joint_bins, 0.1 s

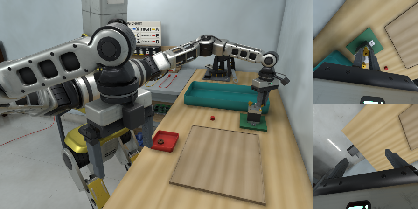R joints 125 44 -100 82 -67 107 -141, 462 -257 1099, 0 0 -100, 0 100 0, 110. L joints -51 116 35 65 113 -81 144, 446 550 918, 0 0 -100, -45 -89 0, 18. Torso joints 336. Base. Camera 758 -473 1369, -63 65 -42, 73 68 -3

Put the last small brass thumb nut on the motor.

128 128 128 128 128 128 128 255 127 128 128 128 128 129 128 0 128 128 128 128
